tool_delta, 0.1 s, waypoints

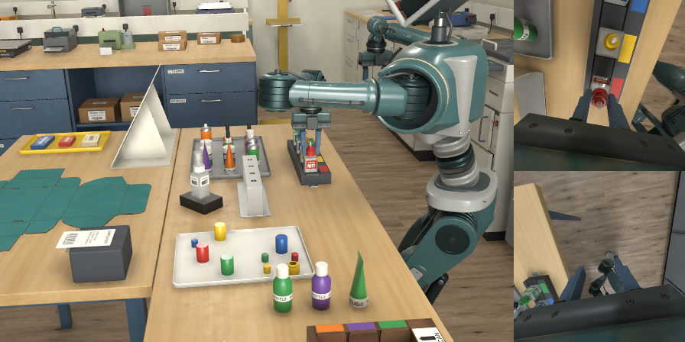R 409 459 2023, 0 100 0, 99 0 15, 52. L 145 556 1603, 0 100 0, 100 0 2, 29. Base. Camera 650, -1 36 93, 100 2 0

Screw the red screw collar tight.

R500499500500500501500 L500500500500500522510 B500500500
